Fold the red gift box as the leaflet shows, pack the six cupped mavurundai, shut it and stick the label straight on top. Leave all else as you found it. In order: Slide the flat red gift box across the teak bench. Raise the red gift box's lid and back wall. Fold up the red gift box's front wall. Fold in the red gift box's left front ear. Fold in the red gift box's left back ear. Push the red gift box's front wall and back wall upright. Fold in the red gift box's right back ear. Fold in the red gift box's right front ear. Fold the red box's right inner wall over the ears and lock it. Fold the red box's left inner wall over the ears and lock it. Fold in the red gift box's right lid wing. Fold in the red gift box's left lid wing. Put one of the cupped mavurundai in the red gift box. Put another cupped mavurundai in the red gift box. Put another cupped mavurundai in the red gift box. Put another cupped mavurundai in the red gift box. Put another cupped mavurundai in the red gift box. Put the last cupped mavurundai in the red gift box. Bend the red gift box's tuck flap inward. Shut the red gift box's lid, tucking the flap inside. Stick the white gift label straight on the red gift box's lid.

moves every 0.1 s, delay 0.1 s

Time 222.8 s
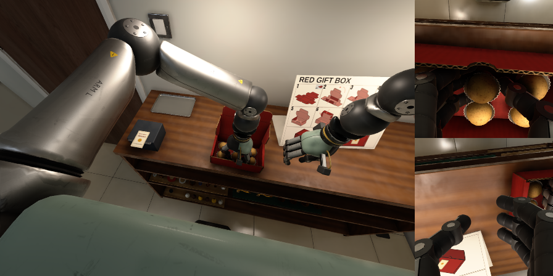C555 R577615311488599511403486519031t500475645i523524647m500524647r477524647e640531257 L531642326501600498402501522035t500526645i523483645m500473647r477481646e466535330 E511555

L499496499t500504500i500495500m500496500r500496500
L499494500t500505500r500496500
L499486501t500503500
L500476502
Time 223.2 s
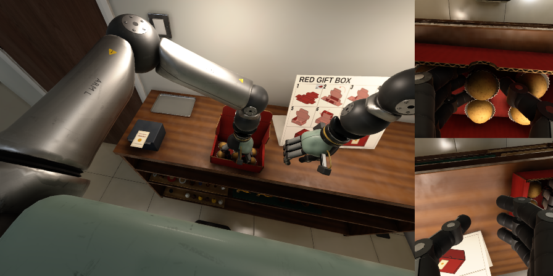C555 R577615311488599511403486519031t500475645i523524647m500524647r477524647e640531257 L532641326501600498402501522041t500529645i523479645m500470647r477478646e466533329 E511555

L500471503i500495501m500501500r500496501
L500471504i500494501r500496501
L501470504i500494501m500502499
L497472501t500501500r500497500
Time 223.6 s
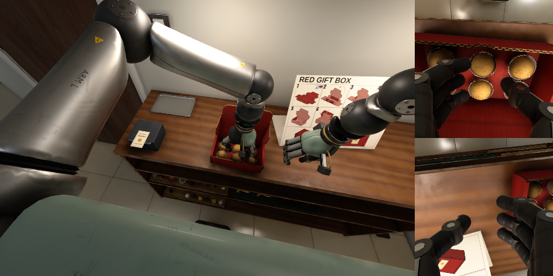C555 R577615311488599511403486519031t500475645i523524647m500524647r477524647e640531257 L532630327501600498402501522043t500530645i523475646m500469647r477474646e464526329 E511555

L477479493m500501500e477484500
L456488486500500499500e459488503
L445491487501500498500e446492503
L443492492501499497500e443495499
